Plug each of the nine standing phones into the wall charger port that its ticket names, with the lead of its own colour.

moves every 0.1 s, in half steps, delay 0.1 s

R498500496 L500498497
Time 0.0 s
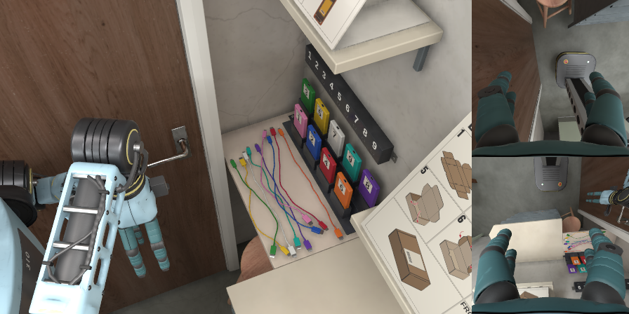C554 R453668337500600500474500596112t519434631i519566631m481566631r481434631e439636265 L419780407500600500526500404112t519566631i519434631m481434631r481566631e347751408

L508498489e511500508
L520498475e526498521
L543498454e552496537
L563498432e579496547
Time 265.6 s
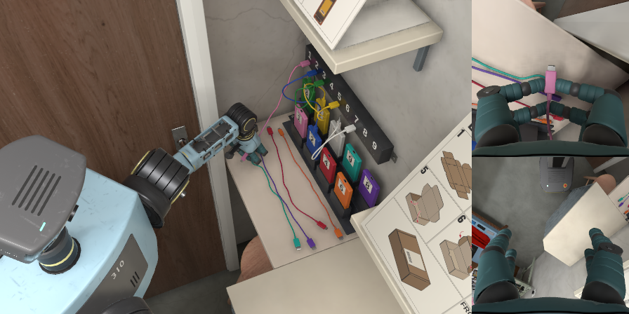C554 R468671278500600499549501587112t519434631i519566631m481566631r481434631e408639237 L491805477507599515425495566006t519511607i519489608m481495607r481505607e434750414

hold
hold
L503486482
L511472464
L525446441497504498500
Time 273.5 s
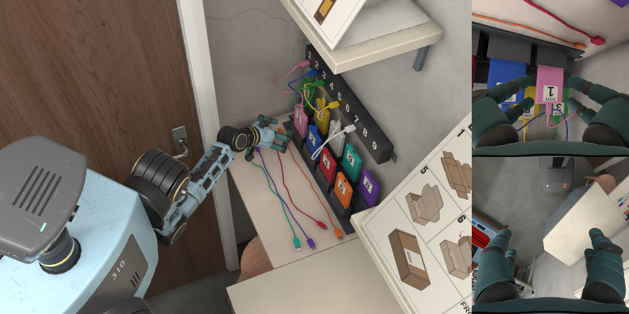C554 R468671278500600500549501587112t519434631i519566631m481566631r481434631e408639237 L517785482566555551436506576041t519528613i519471614m481471614r481529614e438760390

L460466405425518525500t500500499i500500499m500501500r500500499e479484544
L464470388413516529500t500496497i500506496m500507496r500494496e496486554
L478480373405508533500t500496499i500505499m500504499r500495499e516490550
L489490364406500538500t500494497i500509495m500508495r500492495e526492546
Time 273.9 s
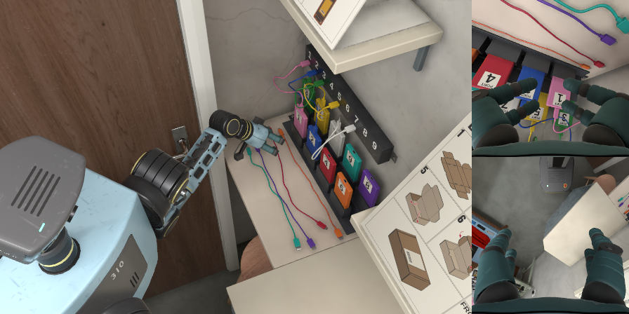C554 R468671278500600500549500587112t519434631i519566631m481566631r481434631e408639237 L511780468561576523440525576030t519523609i519477610m481477610r481523609e434758395

L501502358416488545500t500490494i500514491m500514491r500486491e519490543
L512514356428478552500t500499500i500503500m500503500r500498500e507486542
L522528356446466555500t500502502i500496504m500496504r500504504e496484539
L530540359462456556500e498484538
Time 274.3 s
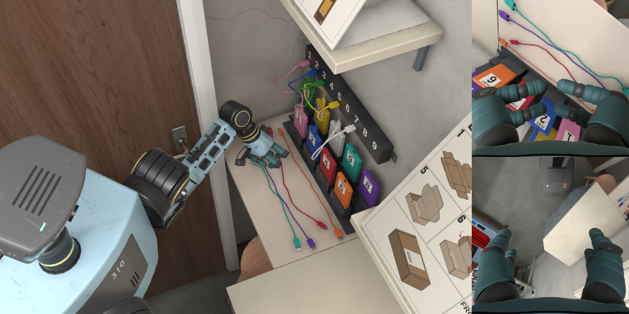C554 R468671278500600499549501587112t519434631i519566631m481566631r481434631e408639237 L510781445542589486429543556011t519515607i519488604m481488604r481512603e436756402

L535554362480444555500e503490527
L540564369497434549500e519504501
L544574377513424537500
L546578391526420526500
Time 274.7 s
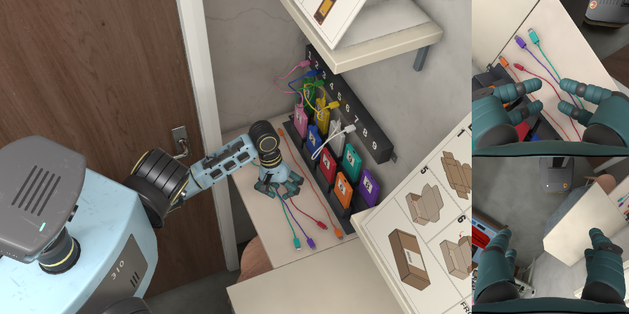C554 R468671278500600499549501587112t519434631i519566631m481566631r481434631e408639237 L515789423519596481407524527021t519519609i519482609m481482609r481519609e437755406

L540574413528426515500
L530564438524438507500
L516554464516460502500
L506544485
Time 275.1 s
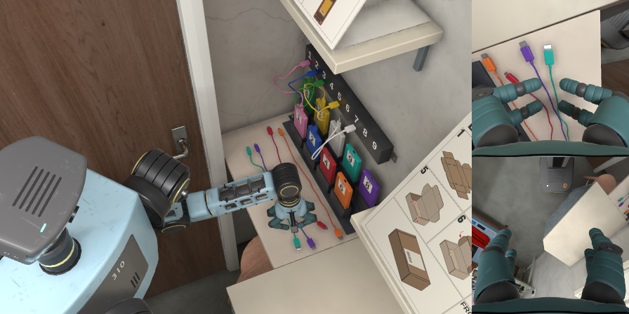C554 R468671278500600500549500587112t519434631i519566631m481566631r481434631e408639237 L522801409510599501401510488021t519519609i519482609m481481609r481519609e442759396

L501528496
L498514499
hold
L498500499500500500500
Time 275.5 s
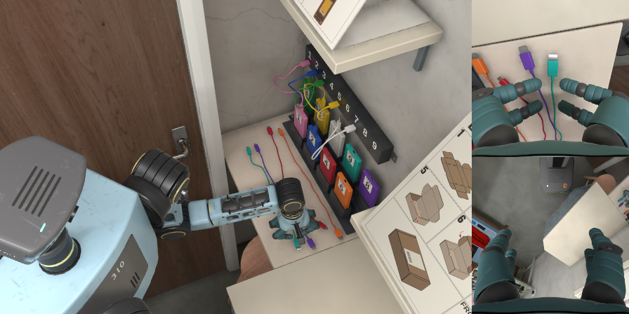C554 R468671278500600500549500587112t519434631i519566631m481566631r481434631e408639237 L523807407510599505403511480021t519519609i519482609m481481609r481519609e442760393

hold
hold
hold
hold
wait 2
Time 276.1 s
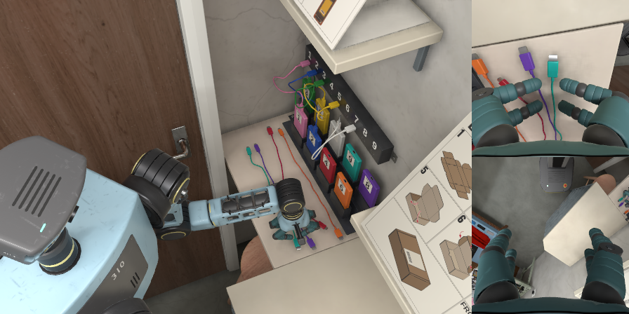C554 R468671278500600500549500587112t519434631i519566631m481566631r481434631e408639237 L523807407510599505403511480021t519519609i519482609m481481609r481519609e442760393

L499500502
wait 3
L496504499500492500500
L494508498500486500500
L492514497500480500500
L492516497500480500500
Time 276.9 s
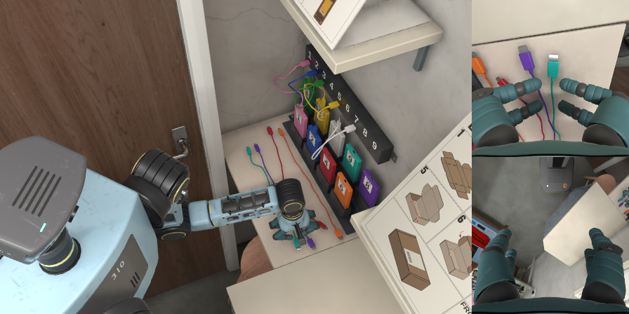C554 R468671278500600500549500587112t519434631i519566631m481566631r481434631e408639237 L523808407509599505403510477021t519519609i519482609m481481609r481519609e442760393

L494522498500484500500
L494528498
L491526499491496509500
L490520497484500516500
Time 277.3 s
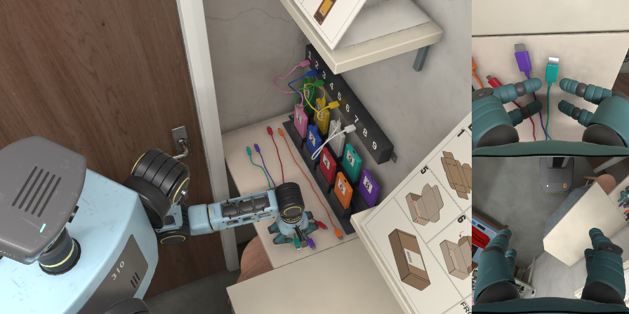C554 R468671278500600500549500587112t519434631i519566631m481566631r481434631e408639237 L522811407509599506406510468021t519519609i519482609m481481609r481519609e442760390

L491516499484500516500
L494516498
L496512499495500504500
hold
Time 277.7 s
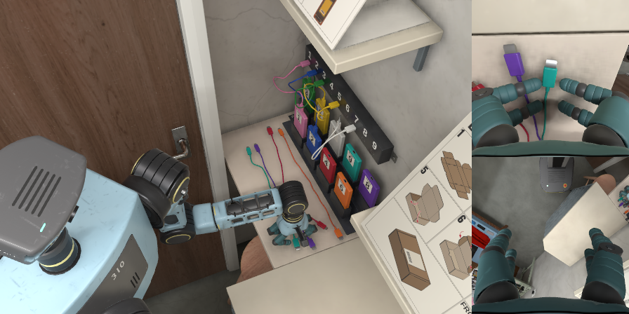C554 R468671278500600500549500587112t519434631i519566631m481566631r481434631e408639237 L521814406501600499406501467021t519519609i519481609m481481609r481519608e445760391

Lt500496501i500505500m500504501r500496501
hold
Lt500496500m500504501
Lt500496500m500504501r500496501
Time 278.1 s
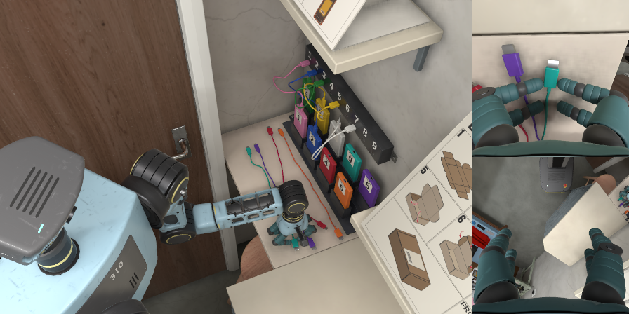C554 R467671278500600500549500587112t519434631i519566631m481566631r481434631e408639237 L521814406501600498405500467015t519516608i519484608m481484608r481516608e446760391

Lt500501500i500499500m500504501r500496501
Lt500502501
Li500499501m500504502r500497502
Lm500503502r500497502
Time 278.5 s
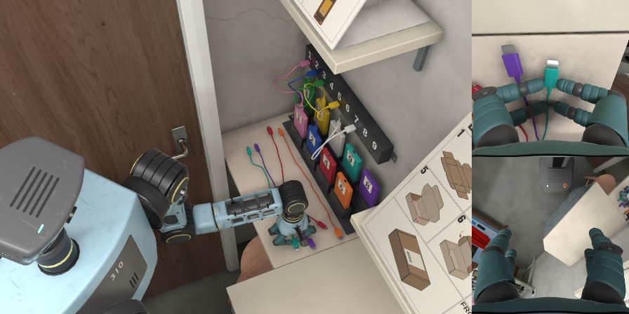C554 R467671278500600500549500587112t519434631i519566631m481566631r481434631e408639237 L521815406501600498406501467013t519515608i519485608m481489607r481511607e445760391

Lm500503502r500497502
Lm500504501r500496501
Lm500504501r500496501
Lm500504501r500496501
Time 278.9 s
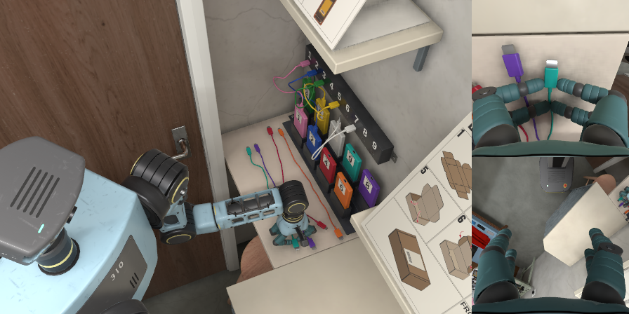C554 R467671278500600500549500587112t519434631i519566631m481566631r481434631e408639237 L521815406501600498406500467014t519515608i519485608m481493608r481507608e446760391

Lm500504501
Lr500496501
Lm500505500
Lm500501500r500499500
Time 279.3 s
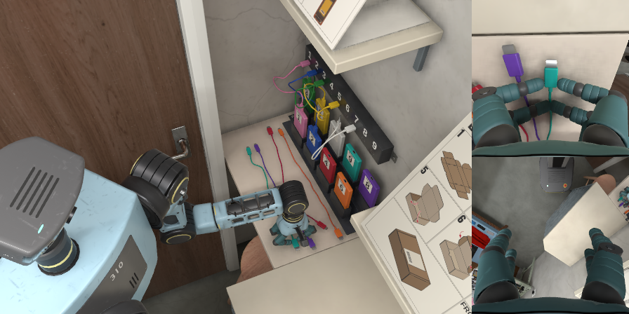C554 R467671278500600500549500587112t519434631i519566631m481566631r481434631e408639237 L521814406501600499406501467015t519516609i519484609m481494609r481506609e446760391

Lt500495497i500508495m500508495r500493495
Lt500490493i500516489m500514488r500486488
Lt500487490i500519484m500518483r500482483
hold
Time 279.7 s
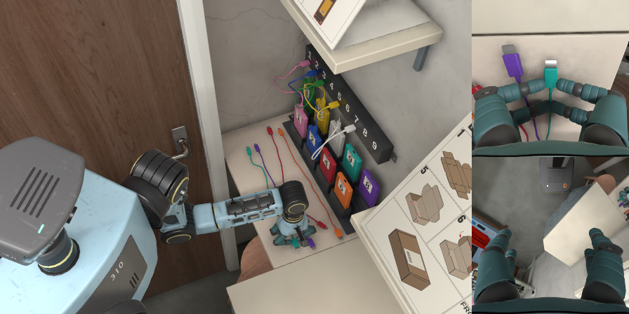C554 R468671278500600500549500587112t519434631i519566631m481566631r481434631e408639237 L521815406501600499405501467010t519514608i519487608m481494608r481506608e446760391

hold
Li500516486
hold
L497506500
L497504500
L497500500
L497492500
L497482500
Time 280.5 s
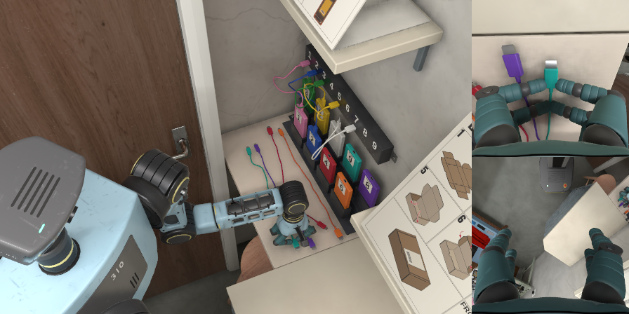C554 R468671278500600500549500587112t519434631i519566631m481566631r481434631e408639237 L521815406501600499405500467009t519513607i519488607m481494608r481506608e446760391

L497468500
L497454500
L497454500
L497468500
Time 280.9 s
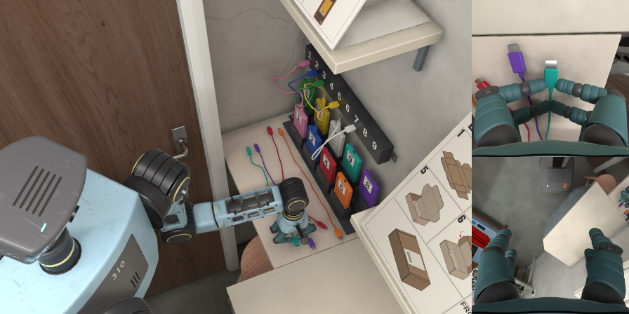C554 R468671278500600500549500587112t519434631i519566631m481566631r481434631e408639237 L521810406501600498405500467009t519513607i519488607m481494608r481506608e445760392

hold
hold
hold
hold
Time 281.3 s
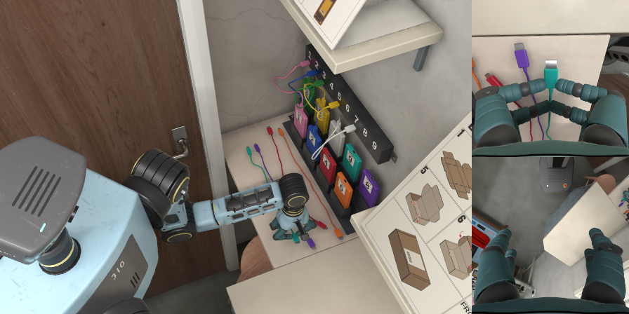C554 R468671278500600500549500587112t519434631i519566631m481566631r481434631e408639237 L521807406501600498406500467009t519513607i519488607m481494608r481506608e446760392

L494480498
L492460497500498497500
L492428497499488494500
L497404498500476490500
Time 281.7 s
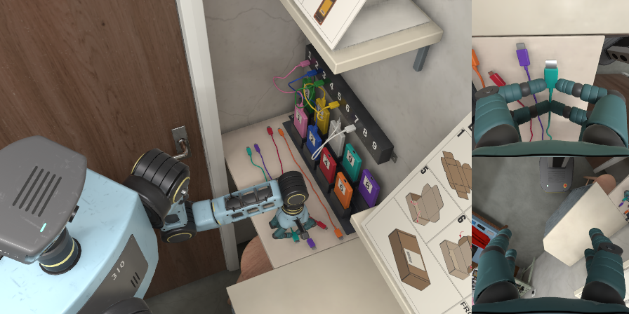C554 R468671278500600500549500587112t519434631i519566631m481566631r481434631e408639237 L520803406502600498406501467009t519513607i519488607m481494608r481506608e445760392

L506380502498460486500
L517364507497446480500e525494530
L525356510494434478500e522476597
L528352513490424476500e518456643
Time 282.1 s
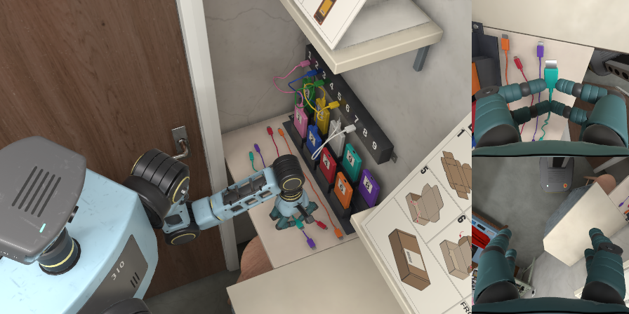C554 R468671278500600500549500587112t519434631i519566631m481566631r481434631e408639237 L522784406511599498416508446009t519513607i519488607m481494608r481506608e447760391

L527352510486416475500e524440652
L524352507483410476500e530428640
L519354504480408476500e535418626
L514358500479412478500e536410614
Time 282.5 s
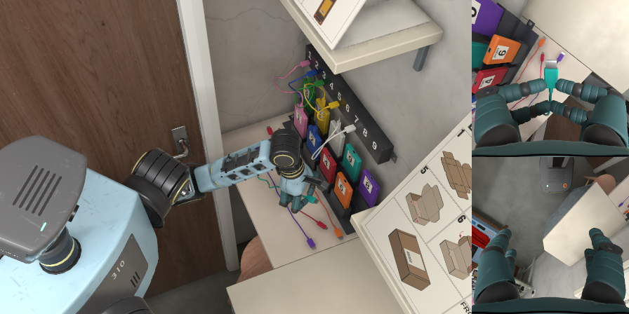C554 R468671279500600500549500587112t519434631i519566631m481566631r481434631e408639237 L527760408525597500451513414009t519513607i519488607m481494608r481506608e451753413

L507368497481420482500e537404603
L501380496483430486500e535400592
L498396496484442491500e532404575
L496412495486456495500e529412560
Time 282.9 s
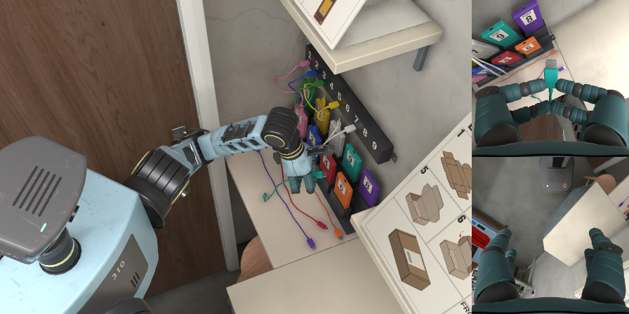C554 R468671278500600500549500587112t519434631i519566631m481566631r481434631e408639237 L529740409533594504494507400009t519513607i519488607m481494608r481506608e456738431

L496430495e523428544
L496446495496486499500e518444530
L497466498e510466517
hold
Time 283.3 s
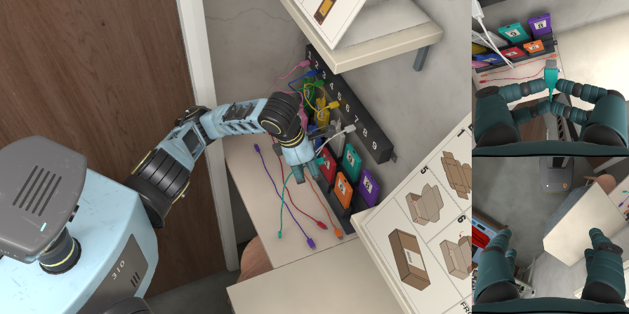C554 R468671278500600500549500587112t519434631i519566631m481566631r481434631e408639237 L529729408534594505509502400009t519513607i519488607m481494608r481506608e460726439

hold
hold
hold
hold
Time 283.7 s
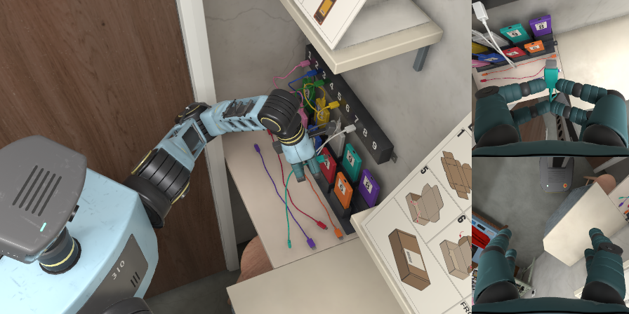C554 R468671278500600500549500587112t519434631i519566631m481566631r481434631e408639237 L529727408534594505510502400009t519513607i519488607m481494608r481506608e461723440

hold
hold
hold
hold
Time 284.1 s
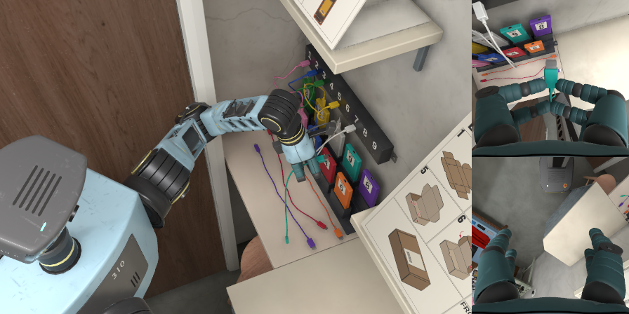C554 R468671278500600500549500587112t519434631i519566631m481566631r481434631e408639237 L529727408534594505510502400009t519513607i519488607m481494608r481506608e461723440

hold
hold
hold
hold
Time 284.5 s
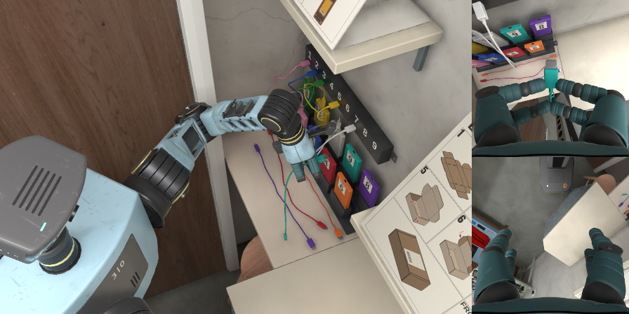C554 R468671278500600500549500587112t519434631i519566631m481566631r481434631e408639237 L529727408534594505510502400009t519513607i519488607m481494608r481506608e461723440

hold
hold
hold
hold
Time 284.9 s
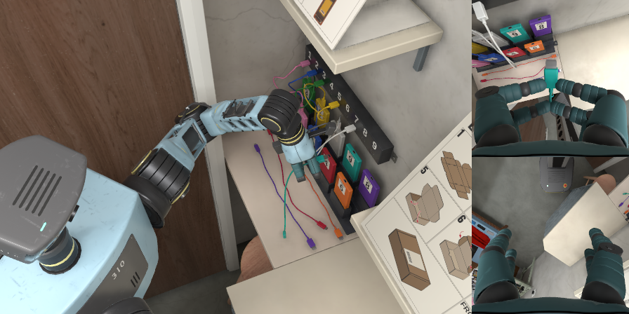C554 R468671278500600500549500587112t519434631i519566631m481566631r481434631e408639237 L529727408534594505510502400009t519513607i519488607m481494608r481506608e461723440

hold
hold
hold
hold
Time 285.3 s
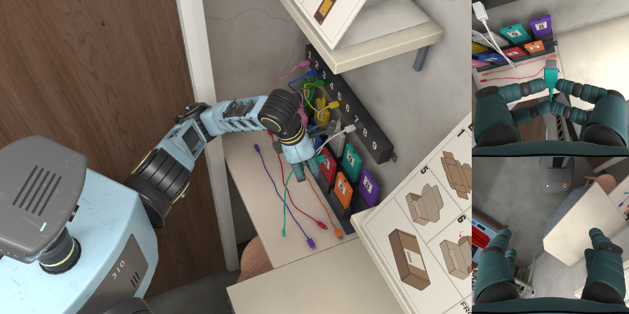C554 R468671278500600500549500587112t519434631i519566631m481566631r481434631e408639237 L529727408534594505510502400009t519513607i519488607m481494608r481506608e461723440

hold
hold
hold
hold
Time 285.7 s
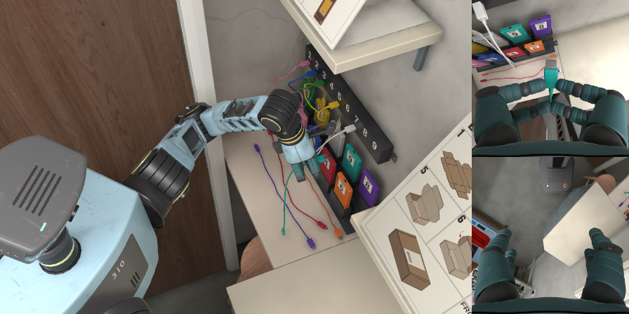C554 R468671278500600500549500587112t519434631i519566631m481566631r481434631e408639237 L529727408534594505510502400009t519513607i519488607m481494608r481506608e461723440

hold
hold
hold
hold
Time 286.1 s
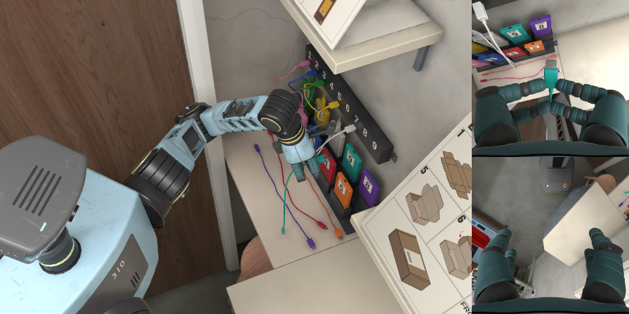C554 R468671278500600500549500587112t519434631i519566631m481566631r481434631e408639237 L529727408534594505510502400009t519513607i519488607m481494608r481506608e461723440

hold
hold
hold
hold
L509512501e495490507
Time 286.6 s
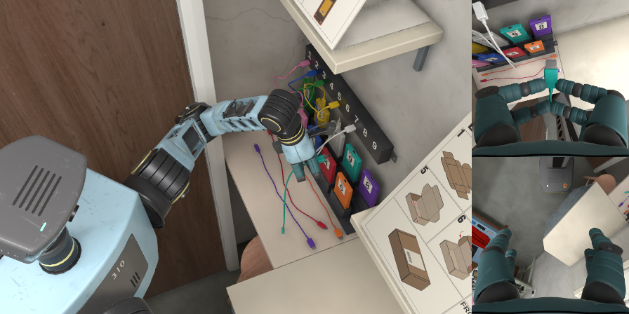C554 R468671278500600500549500587112t519434631i519566631m481566631r481434631e408639237 L529727408534594505510502400009t519513607i519488607m481494608r481506608e461723440

L525522506e493476513
L547528514499494504500e505452521
L563524523499490509500e526442519
L573524528498482513500e545440513
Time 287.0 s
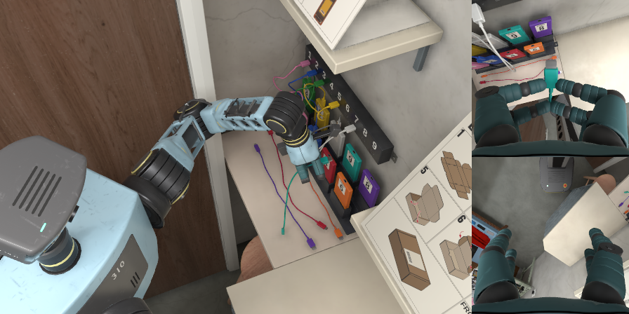C554 R468671278500600500549500587112t519434631i519566631m481566631r481434631e408639237 L534731410532594505511502401009t519513607i519488607m481494608r481506608e462718442

L577528530498478516500
L575534529497474518500
L567538526496472519500
L555534522494474518500
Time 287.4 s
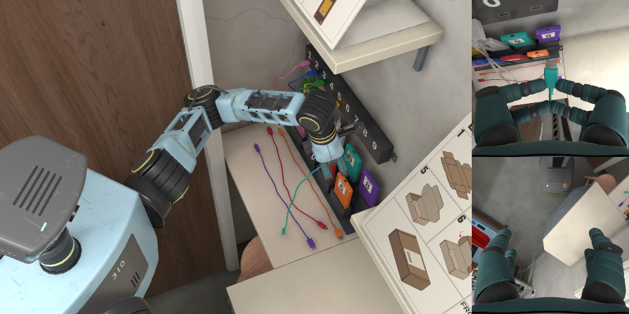C554 R468671278500600499549500587112t519434631i519566631m481566631r481434631e408639237 L545735414523597507521502402009t519513607i519488607m481494608r481506608e469711443

L542526517495478514500
L523516512497484508500
L511506505
hold
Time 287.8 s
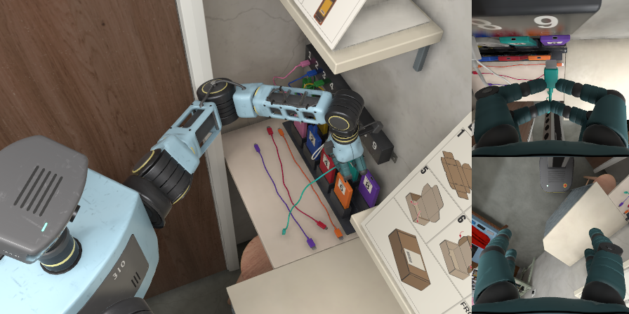C554 R468671278500600500549500587112t519434631i519566631m481566631r481434631e407639237 L553741417513599506533502406009t519513607i519488607m481494608r481506608e476705441

hold
L497498500500500500500
hold
hold
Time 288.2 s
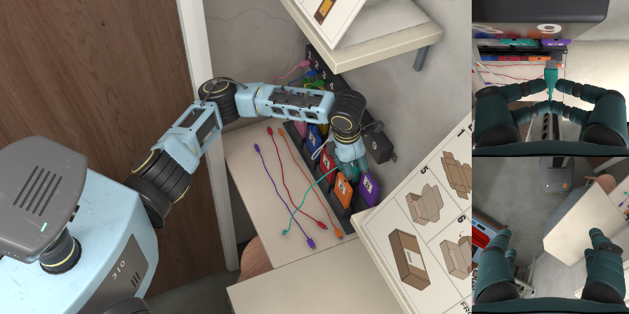C554 R468671278500600500549500587112t519434631i519566631m481566631r481434631e407639237 L553741417513599506535502406009t519513607i519488607m481494608r481506608e477705441

hold
hold
hold
L495496497
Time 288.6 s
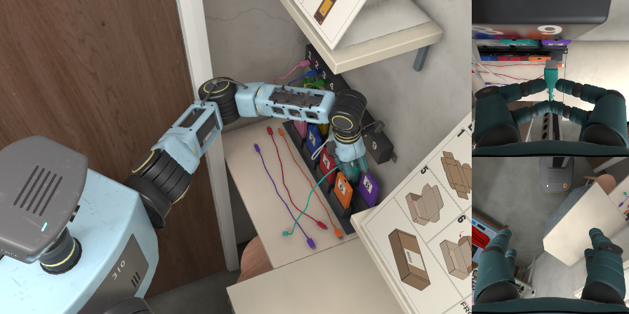C554 R468671278500600500549501587112t519434631i519566631m481566631r481434631e407639237 L553741417513599506534502406009t519513607i519488607m481494608r481506608e477704441

hold
L495498497
hold
hold
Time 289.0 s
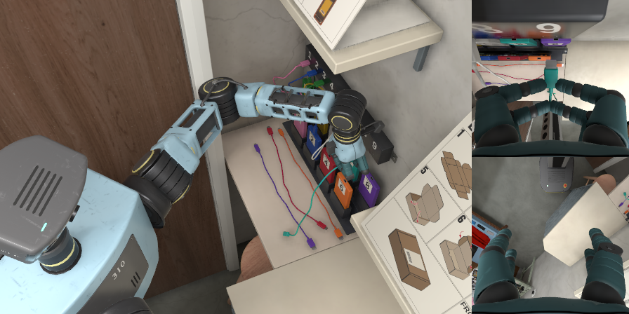C554 R468671278500600500549500587112t519434631i519566631m481566631r481434631e407639237 L553741417513599506534502406009t519513607i519488607m481494608r481506608e477704441

hold
hold
hold
hold
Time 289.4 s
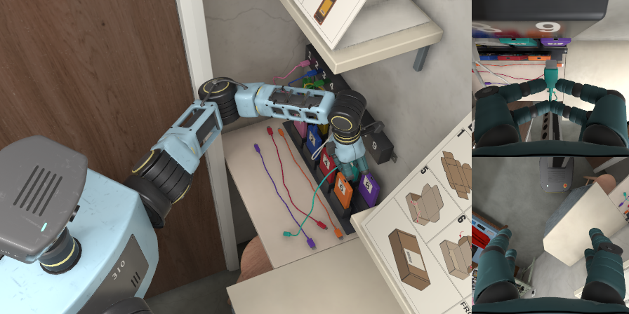C554 R468671278500600500549501587112t519434631i519566631m481566631r481434631e407639237 L553741417513599506534502406009t519513607i519488607m481494608r481506608e477705441

hold
hold
hold
hold
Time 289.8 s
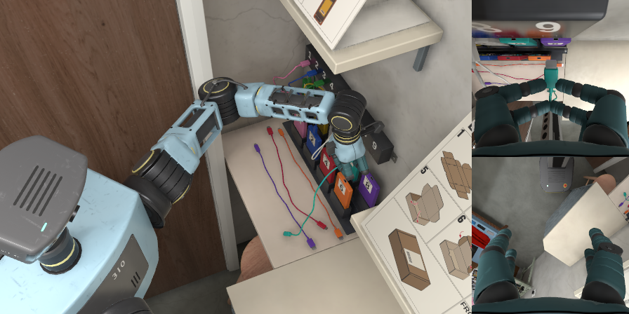C554 R468671278500600500549500587112t519434631i519566631m481566631r481434631e407639237 L553741417513599506534502406009t519513607i519488607m481494608r481506608e477705441

hold
hold
hold
hold
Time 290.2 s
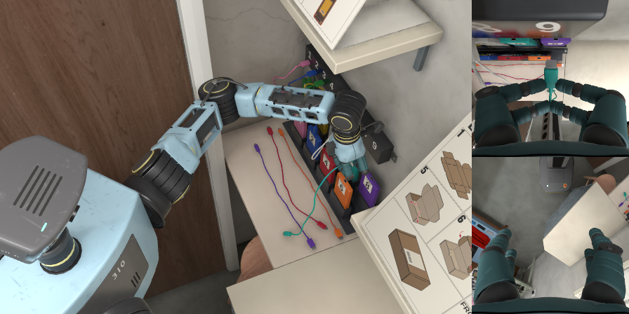C554 R468671278500600500549500587112t519434631i519566631m481566631r481434631e407639237 L553741417513599506534502406009t519513607i519488607m481494608r481506608e477705441

L508498506
L521498512
L525498513
L521498508500500500500
